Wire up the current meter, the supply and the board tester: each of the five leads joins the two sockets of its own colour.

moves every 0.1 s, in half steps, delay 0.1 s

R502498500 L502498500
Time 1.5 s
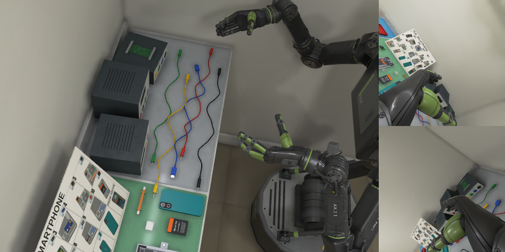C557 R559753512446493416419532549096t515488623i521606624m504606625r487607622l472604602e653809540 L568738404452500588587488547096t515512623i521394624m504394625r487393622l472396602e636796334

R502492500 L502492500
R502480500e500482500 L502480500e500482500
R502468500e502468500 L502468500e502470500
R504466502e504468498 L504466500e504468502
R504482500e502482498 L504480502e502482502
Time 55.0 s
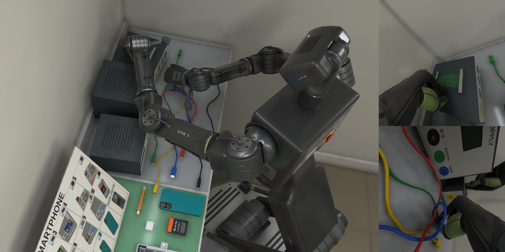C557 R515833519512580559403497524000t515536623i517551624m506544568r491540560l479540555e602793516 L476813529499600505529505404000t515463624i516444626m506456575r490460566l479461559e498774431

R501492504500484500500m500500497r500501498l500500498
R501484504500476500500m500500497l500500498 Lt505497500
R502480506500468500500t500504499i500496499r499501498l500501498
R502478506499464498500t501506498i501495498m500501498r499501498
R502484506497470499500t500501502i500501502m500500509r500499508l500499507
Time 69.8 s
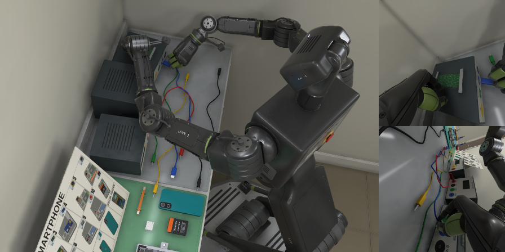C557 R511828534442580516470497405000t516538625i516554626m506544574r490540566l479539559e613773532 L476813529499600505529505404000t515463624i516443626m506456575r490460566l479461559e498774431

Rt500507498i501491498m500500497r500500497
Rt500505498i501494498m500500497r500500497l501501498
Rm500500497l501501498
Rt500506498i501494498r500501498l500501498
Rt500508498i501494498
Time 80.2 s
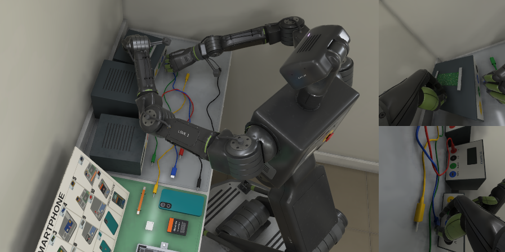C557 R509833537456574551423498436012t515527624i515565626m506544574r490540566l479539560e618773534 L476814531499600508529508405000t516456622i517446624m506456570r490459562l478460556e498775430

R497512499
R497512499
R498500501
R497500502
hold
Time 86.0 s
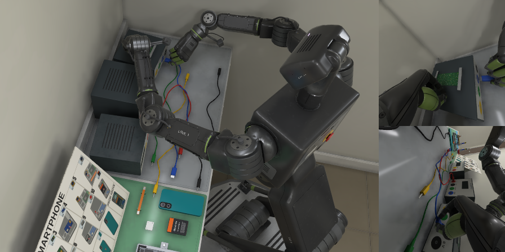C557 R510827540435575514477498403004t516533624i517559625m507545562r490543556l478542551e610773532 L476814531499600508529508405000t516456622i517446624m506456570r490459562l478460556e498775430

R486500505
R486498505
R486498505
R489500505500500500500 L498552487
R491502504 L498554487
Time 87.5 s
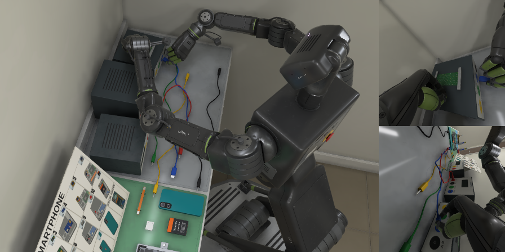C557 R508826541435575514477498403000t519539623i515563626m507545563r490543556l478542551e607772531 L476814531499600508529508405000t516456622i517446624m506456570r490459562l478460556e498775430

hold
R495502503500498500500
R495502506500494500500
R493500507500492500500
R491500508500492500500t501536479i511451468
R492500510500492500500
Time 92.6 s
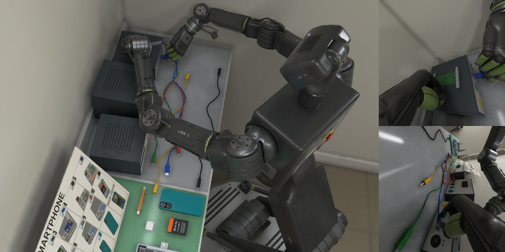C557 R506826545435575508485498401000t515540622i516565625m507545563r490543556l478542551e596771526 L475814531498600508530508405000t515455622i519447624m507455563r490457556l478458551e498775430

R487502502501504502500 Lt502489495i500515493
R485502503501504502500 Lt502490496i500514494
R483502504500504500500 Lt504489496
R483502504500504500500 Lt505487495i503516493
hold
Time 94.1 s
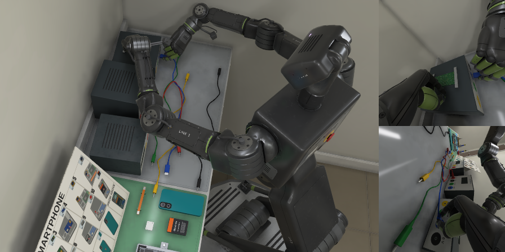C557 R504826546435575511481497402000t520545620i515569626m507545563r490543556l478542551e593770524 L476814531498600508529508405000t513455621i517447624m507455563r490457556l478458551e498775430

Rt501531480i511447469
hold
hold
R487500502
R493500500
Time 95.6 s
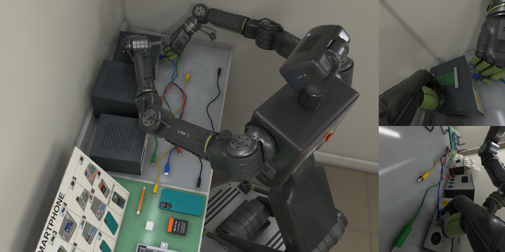C557 R504827546436576512479498402001t521543620i514572626m507545563r490543556l478542551e596771526 L475814531499600508529508405000t513455621i517447624m507455563r490457556l478458551e498775430

R523506494
R523508494499500498500 Lt504487495
R514508495
R504504499t498492503i501497500m500499504r500499504l500498503
Rt496488504i501494499m500498507
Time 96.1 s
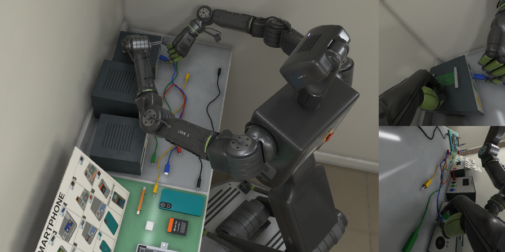C557 R509828545438577512478497402000t521543620i515572626m507545564r490543556l478542551e603771529 L476814531499600508529508405000t513455621i517447624m507455563r490457556l478458551e498775430

R497500499t495487504m500499509r500498507l501498506 Lt504488495
Rt496491502m500500503l500500504
Rt497495501m500500502r500500503l500500503
Rm500500502r500500502l500500502
Rr500500502 Lt504487495
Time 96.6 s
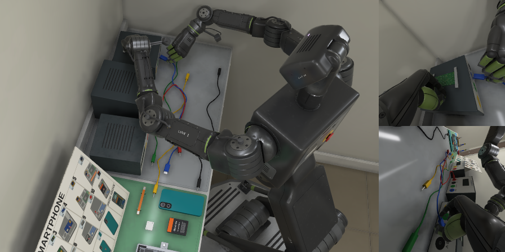C557 R509828545438577511479497402011t516529624i515567625m507543572r490541564l478540558e603771529 L476814531499600508529508405000t513455621i517447624m507455563r490457556l478458551e498775430

Rt500498500i500501500
R497502499
R498502497l501500501
Rt500499500m499500501
Rt500499501r500500501 Lt504488495
Rl500499501
hold
Ri500498500m500500501
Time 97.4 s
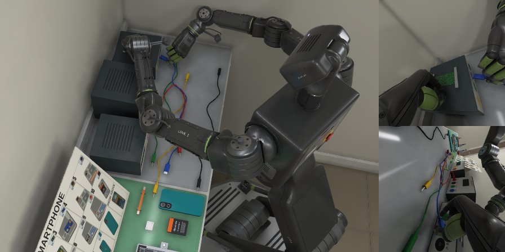C557 R509828544438577511479497402014t515526625i516568625m506543573r490541566l479539560e603771529 L476814531499600508529508405000t513455621i517447624m507455563r490457556l478458551e498775430

R497504495t500505499i500495499m500501500l500500499 Lt504487495
R494506492t500506500i500495500m500501501l500501500
R495506493
R496502498t500503500i500497500l500500501
Rt499504500i500496500
Rt499505500i500496500
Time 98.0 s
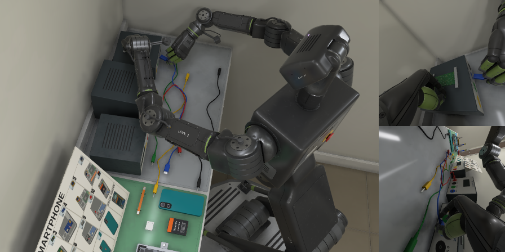C557 R508829543438577512479497402006t516532624i516563625m506544574r490541566l478539560e603772529 L476814531499600508529508405000t513455621i517447624m507455563r490457556l478458551e498775430

Ri500496500 Lt504488495
Rt500505500i500495500
Rt500505500i499500500
Rt500502499i500498499
Rt500507498i501492498m500500498r500500499l501500498
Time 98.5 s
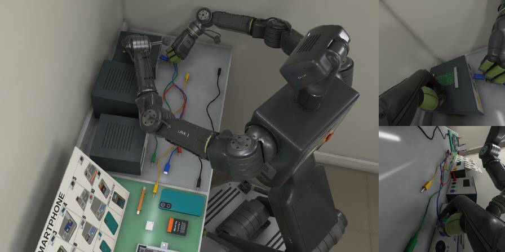C557 R508829543438577511479497402000t515538625i515560626m506544575r490541566l478539560e603772529 L476814531499600508529508405000t513455621i517447624m507455563r490457556l478458551e498775430

Rt501510497i502488497m500500497r500500497 Lt504487495
Rl501500497
Rm500500497r500500497l501500497
Rm500500497r500500497
Rt500506498i501493498m500500497l500500498
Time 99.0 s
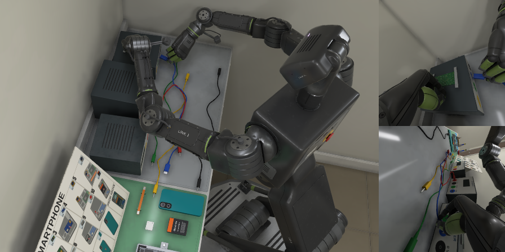C557 R508829543438577512479497402000t516540624i516557626m506544571r490541562l479539556e604772529 L476814531499600508529508405000t513455621i517447624m507455563r490457556l478458551e498775430

Rt500504499i501495499m500500497r500500497l500500498 Lt504488495
Rm500500497r499501498l500501499
Rm500500498l500501499
R495500506t499505498i500494498m500499500r500501500l500501500
R494500509
R492498510
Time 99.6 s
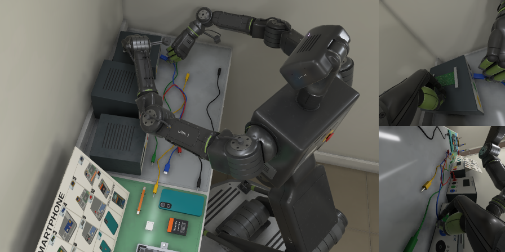C557 R508829543438578511479497402000t516540624i516557626m506544568r490541560l479540554e603772529 L476814531499600508529508405000t513455621i517447624m507455563r490457556l478458551e498775430

R491498511t499506499i501493498
R492498513t499506498i501492497m500500499
R492498513t498507498i501491497m500501498r499500499l500500499
Ri502490497r499501498l500501498
Rt498508497i502489496m500500497
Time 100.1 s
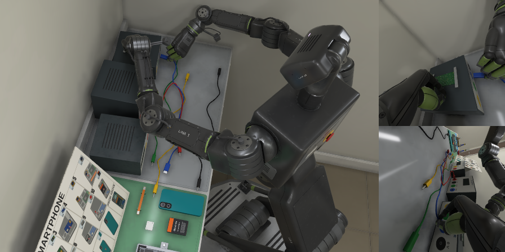C557 R508828545438578511479497402000t518542624i516558626m506544566r490542559l478541554e601771528 L476814531498600508529508405000t513455621i517447624m507455563r490457556l478458551e498775430

Rm500500497r500501498l500501498
Rr500501498
Rm500501498
R486498505501502504500
R483498507500504507500
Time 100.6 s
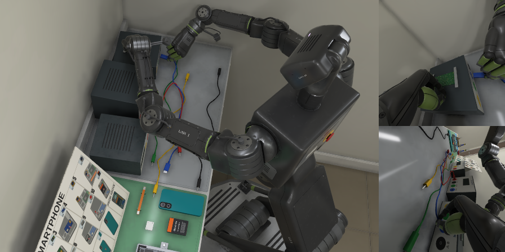C557 R508828545438577511479497402000t518542624i516557626m506545563r490543557l478542552e601771528 L476814531498600508529508405000t513455621i517447624m507455563r490457556l478458551e498775430

R481498508501504509500
R477496509502504510500
R474494508502504510500
R472494509501506509500
R472494509
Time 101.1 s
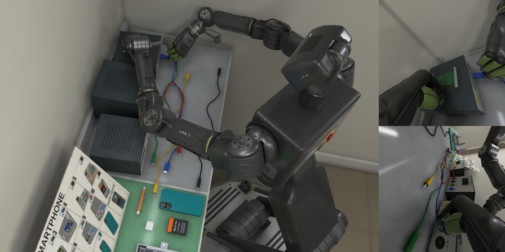C557 R508828546434574512477496403000t519542624i517558626m506545563r490543556l478542552e602773528 L476814531498600508529509405000t513455621i517447624m507455563r490457556l478458551e498775430

R474494511502504506500 Lt504487495
hold
hold
R471492511 Lt504488495
R468490513501506504500 Lt504489495i503516493
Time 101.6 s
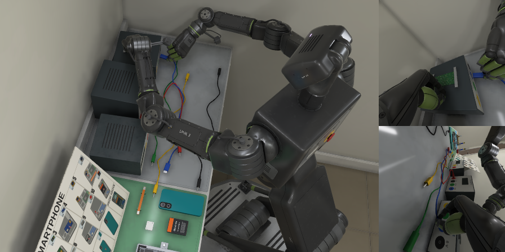C557 R508828546433573512477496403000t519542624i517558626m506545563r490543556l478542552e602774528 L476814531498600509529509405000t513454621i517446624m507455563r490457556l478458551e498775430

R465488517501508504500
R464488518
Lt502489495i497516493
R466492511503506505500 Lt503486493i497517492
Lt504486493
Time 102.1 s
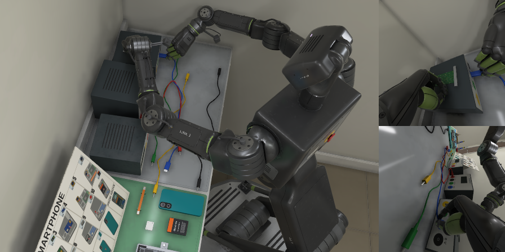C557 R507827547433573513476496403000t517541624i518557626m506545563r490543556l478542552e601773528 L476814531498600508529508405000t512450619i523455621m507455563r490457556l478458551e498775430

Lt505492497i496507497
Lt507497500i500504499l501500501
R471496511 Lt508496499i501504499
R475498510
R480498509501508504500 Lt507497500i500504499
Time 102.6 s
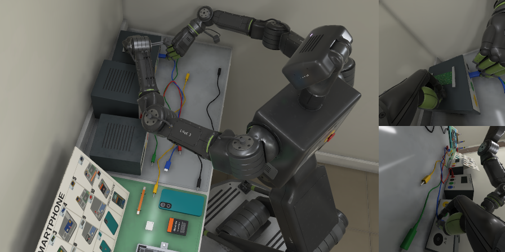C557 R507827546433573514476496403000t517541624i518558626m506545563r490543556l478542552e601773528 L476815531499600507529507405000t510447618i520457619m507455563r490457556l478458551e499775431

R484500509 Lt506498500i499503499
R489500508
R493500507 Lt507499500i500501500l500500499
R496500505501506502500 Lt507500501i500500501
R501500504 Lt507499500i500501500
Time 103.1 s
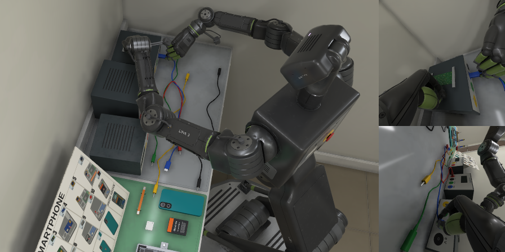C557 R507827546433572515474496404000t516542624i517559626m506545563r490543556l478542552e605774529 L476815531499600507529507405000t509448618i519458619m507455563r490457556l478458551e498775430

R502502503501504502500 Lt507496499i500504499
R507502503 Lt507495499
R510502500500504500500l500500499 Lt508493498i501506498
R508502502e516494509
Lt508494498i501505498
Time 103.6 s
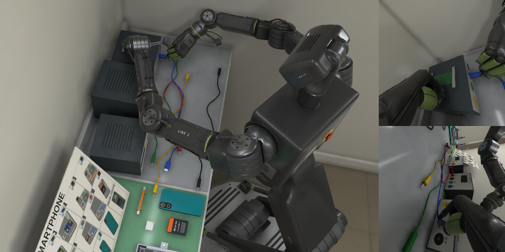C557 R508827546432572517471496404000t514543623i516558626m506545563r490543556l478542551e609774531 L476815531499600507529507405000t509448618i519458619m507455563r490457556l478458550e498775430

Lt507495499i500504499
Lt507497500i500502500
R502502503 L494544485t507498501i500500501
R498500504 L495538486493496500500t507499501i500499501
R493498505 L495528489493490500500t507501502i499498502
R493498505 L497514495493486500500t507503502i499496502
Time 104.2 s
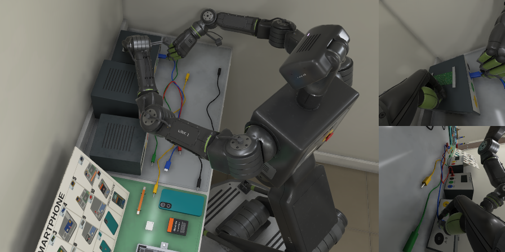C557 R508827546433572517471495404000t514543623i516558626m506545563r490543556l478542551e608773531 L476815531499600506532506405000t509447618i519458619m507455563r490457556l478458550e499775431

Ri501489497 L499498498493484500500t507504503i499495503
R498500504t502502499i501493498m500500502r500499502l501500501 L497486502496484501500t507505503i499494503
R502498503t501493500i499501499m500499504r500500504l501498505 L496476508498486501500t507506503i499493503
R510492500502508499500t501487501i499506500m500497508r500498505l501498508 L496476508498490501500t507513505i498487505m500501508r500502507l501502507
R521486495500516500500t501490501i499504500m500499509r500498507 L498484504
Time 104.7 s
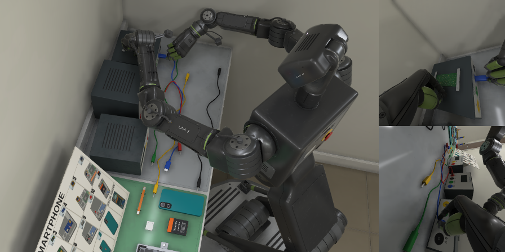C557 R508827546433572518469496405000t515538624i516559625m506544567r490542560l479540555e611773532 L475811532498600502544503410000t508451619i518455621m507455564r490458557l478459552e500772434

R520486494500514500500t500489501i499509500r500498506 L500490500500498500500
Rr500499503l500500502 Lm500500505
Ri500504500m500500502r500500502 Lr500500502l500500502
Ri500501500
R502494496500504500500 Lt506511504m500500501r500500502l500500502
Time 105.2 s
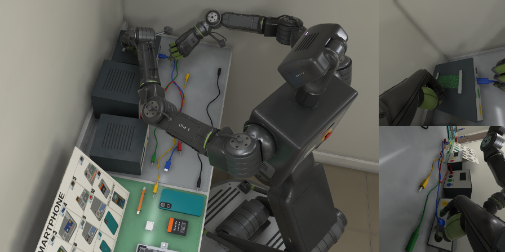C557 R511825546435572522464496407013t515527625i515567626m506543574r490540566l478539559e616772534 L475810533498600502545502411000t508452620i518454622m507456573r490459564l479461558e500771435

R512482489499518498500 L501500494503500501500
R522470482499530498500 L504500492t506511504i499489504r500501501
R526464477499534498500 L503500491504500499500
R524466478498532497500 L502502492t505511503i499489504
R515474480498530497500e511434516 L500502493503500501500t504505501
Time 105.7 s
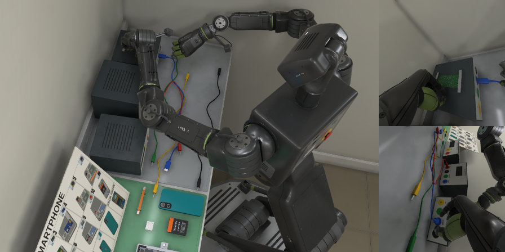C557 R516819543443574537442496419013t515527625i515567625m506543574r490540566l478539560e627763539 L475811532498600504545505411000t513462624i517444626m507456574r490460566l479461560e499773432

R507482483499528498500e492422513 Li500499500
R506486484497524499500e486428507
R507488483496520498500e490460502
R506490481496516498500e503494501 L502496499t500500501i499500500
R506492484497516499500e509526499 Lt501499501i499501500
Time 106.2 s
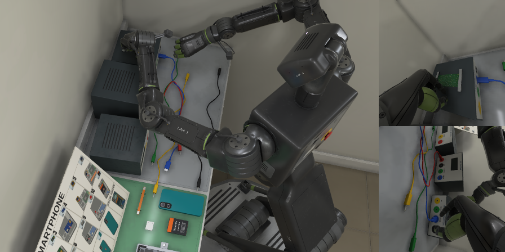C557 R518815539452575546427495432013t515527625i515567625m506543574r490540566l478539560e626749540 L475811532498600505545505411000t514464624i517443626m507456574r490460566l479461560e499773432

R504492485499520498500e510540498
R506492484499528498500e508552494
R510496479499534498500e506558491
R510502476499536498500e496556488
R508508473499536498500
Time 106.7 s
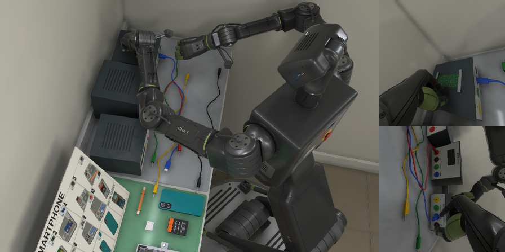C557 R520815535467577555412495454013t515527625i515567625m506543574r490540566l478539560e629763539 L475811532498600505545505411000t515463625i516444626m507456574r490460566l479461560e499773432

R508510473499536498500
R509510474497536499500
R511510473497536499500
R511510473499536498500
R509514474499534498500
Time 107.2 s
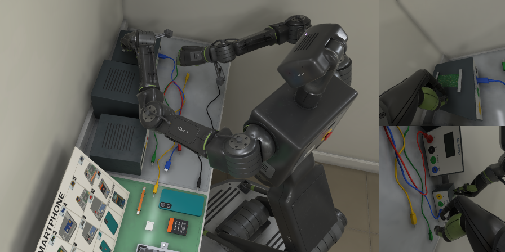C557 R524818529488578561401495486013t515527625i515567625m506543574r490540566l478539560e622773534 L475811532498600505545505411000t515463625i516444626m507456574r490460566l479461560e499773432

R508522477498534497500
R507530478498536497500
R506536481499534498500
R506534484499526498500
R505526489501520497500
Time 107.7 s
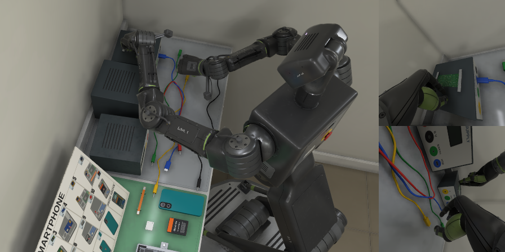C557 R526827524508580560401497517013t515527625i515567625m506543574r490540566l478539560e613783528 L475811532498600505545505411000t515463625i516444626m507456574r490460566l479461560e499773432

R503512493
R502502496500502500500e496496501
hold
hold
hold
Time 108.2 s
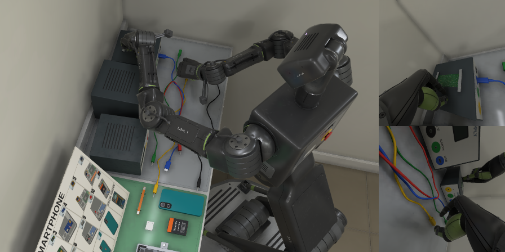C557 R526828523511580559402498521013t515527625i515567625m506543574r490540566l478539560e611783527 L475811532498600505545505411000t515463625i516444626m507456574r490460566l479461560e499773432

R502498499
R503496498 L501498497
hold
R503496498 L501498497
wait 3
L501502497
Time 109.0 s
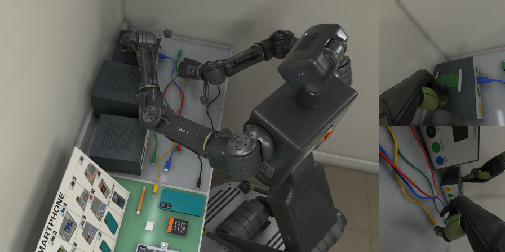C557 R527828523511580559402498521013t515527625i515567625m506543574r490540566l478539560e612783527 L475811532498600505545505411000t515463625i516444626m507456574r490460566l479461560e499774432

L501508497
L502512499
L502512499
L502514499
L502520499
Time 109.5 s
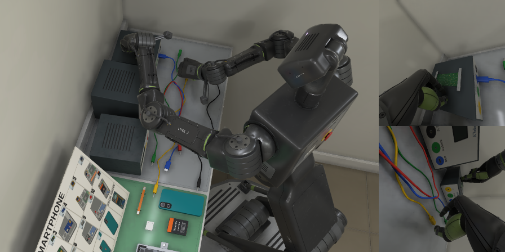C557 R527828523511580559402498521013t515527625i515567625m506543574r490540566l478539560e612783527 L475813532498600506545506411000t514463624i516444626m507456574r490460566l479461560e499774432

L501524497
L499530498
L499534498
L499536496t502499500
hold
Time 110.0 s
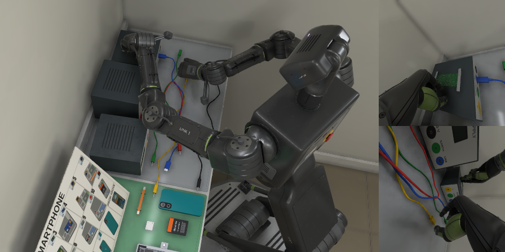C557 R527828522511580559402498521013t515527625i515567625m506543574r490540566l478539560e611783527 L475813532498600506544506411000t514463624i516444626m507456574r490460566l479461560e500774433

L499536498
Lt503500500
hold
Lt504499500
R496504505500502500500 L499538498
R496508508500504500500 Lt504499501
R494510509500506500500
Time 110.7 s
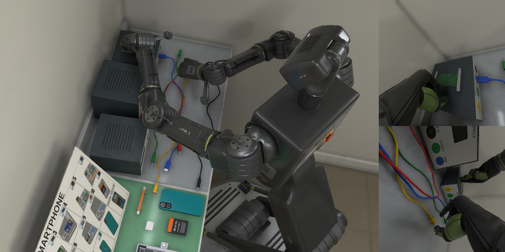C557 R527828523511580559402497522013t515527625i515567625m506543574r490540566l478539560e611783527 L475813532498600506544506411000t514463624i516444626m507456574r490460566l479461560e500774433

R494510509
R497512507 L499540498
R498512504 Lt505498500
R499512503 L501540497
R497512502
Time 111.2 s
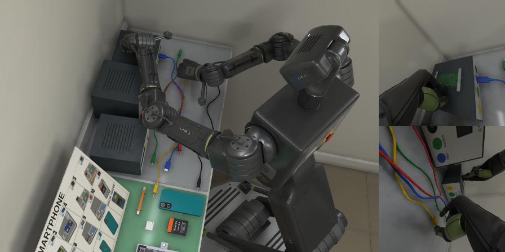C557 R527831524513580559403497524013t515527625i515567625m506543574r490540566l478539560e611785526 L475813532498600506544506411000t514463624i516444626m507456574r490460566l479461560e500774433

R497514502
R497512502
R499512503
R499512503
R498514504
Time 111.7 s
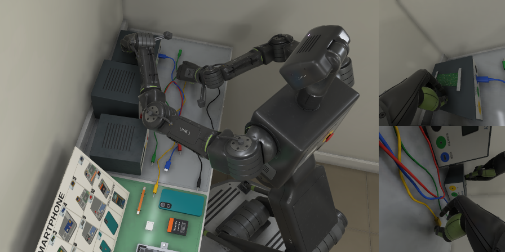C557 R527834523512580559403497524013t515527625i515567625m506543574r490540566l478539560e611786525 L475813532498600506544506411000t514463624i516444626m507456574r490460566l479461560e500774433

R498512504
R501500504 Lt505498501
R499500506t503501500 Lt505499501
hold
Rt501500500
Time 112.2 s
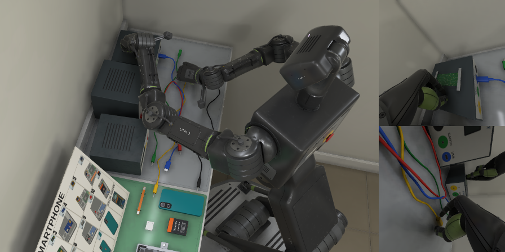C557 R527834523513579559403497524014t514526625i515567625m506543574r490540566l478539560e611786525 L475813532498600506544506411000t515462625i516444626m507456574r490460566l479461560e500774433

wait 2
R496502505498502501500
R496502508t501506500i500495500
Lt506499499
Ri500495500
Rt501506500i501494500
